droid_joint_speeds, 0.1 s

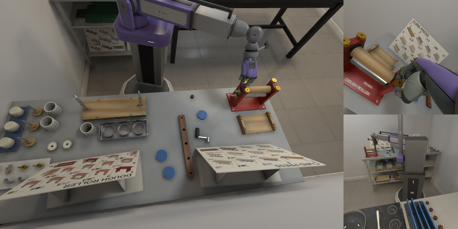R joints -73 94 162 -31 -74 60, 341 660 1036, -1 0 -100, 96 28 -1, 16, tips 14 31 122, 24 63 122, 6 62 122, -8 29 68, -17 30 59. Torso joints 696. Base. Camera 933 317 1705, -44 -1 -90, -16 98 7

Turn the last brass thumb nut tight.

[-0.08, -0.02, 0.222, -0.19, -1.32, 1.86, 0.99, -0.006, -0.027, 0.021, 0.000, 0.019, 0.010, 0.001, 0.014, 0.010, 0.000, 0.002, -0.012, 0.000, 0.000, 0.000, 0.000, 0.000, 0.000, 0.00]
